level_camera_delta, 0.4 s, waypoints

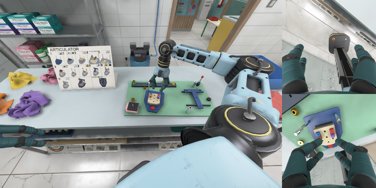R 105 432 422, -8 98 -19, 90 -1 -44, 28, tips 18 -22 132, 19 22 131, -19 22 131, -19 -22 131. L -344 299 53, 0 100 0, 84 0 55, 112, tips 19 66 131, 19 -66 131, -19 -66 131, -19 66 131. Base. Head -33 50. Camera 574, 0 76 65, 100 0 0

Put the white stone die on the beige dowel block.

R486487600480589524501t500500500i500500500m500501500r500500500 L500500501 B500500500
